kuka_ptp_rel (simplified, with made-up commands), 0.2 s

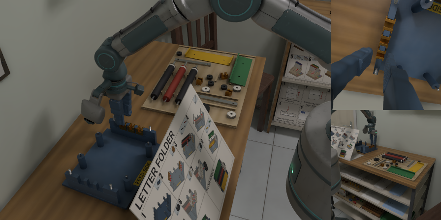R joints -6 57 71 0 51 10, 717 74 93, 2 0 -100, 6 100 0, 27. Torso joints 245. Base. Camera 275 760 816, 29 -70 -65, -93 -36 -3

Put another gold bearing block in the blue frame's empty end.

PTP_REL {A1 0.85, A2 -2.15, A3 2.26, A4 0.03, A5 -0.07, A6 -1.87}
GRIP(24.5)
